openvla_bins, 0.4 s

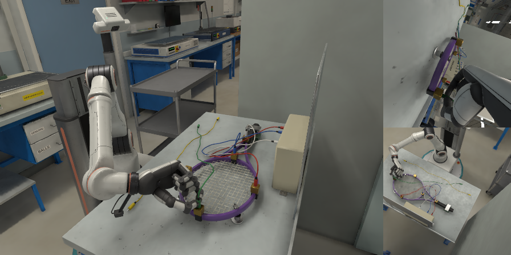R 27 224 750, 86 43 -28, 46 -42 78, 0, tips 24 54 154, 26 78 157, 9 64 89, -14 61 79, -31 60 72. Base. Camera 619, -5 -90 -44

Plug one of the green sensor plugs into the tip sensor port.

129 131 129 128 128 128 0 127 128 128 128 128 128 128 128 128 128 128 128 128 128 128 128 128 128
